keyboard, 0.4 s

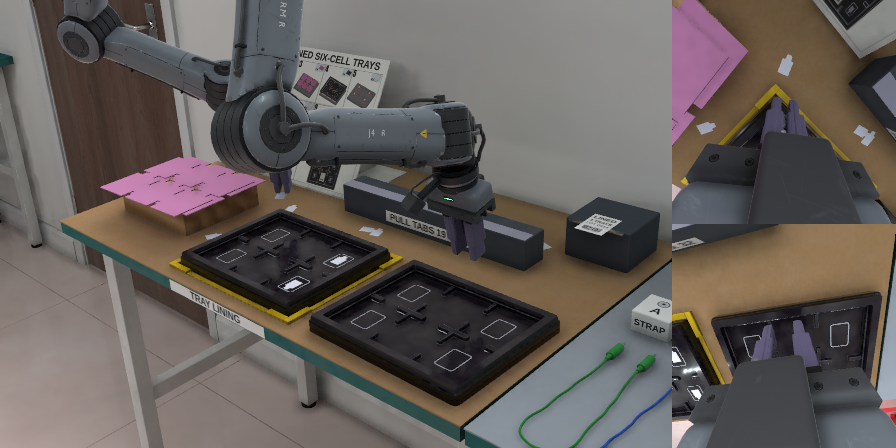R 168 632 1231, 15 98 14, 71 0 -71, 24. L -148 652 1586, 5 95 32, 99 1 -17, 8. Base. Camera 732, -3 42 90, 100 7 0

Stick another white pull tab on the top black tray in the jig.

L> d1 f11 s31 k2 e16 x1
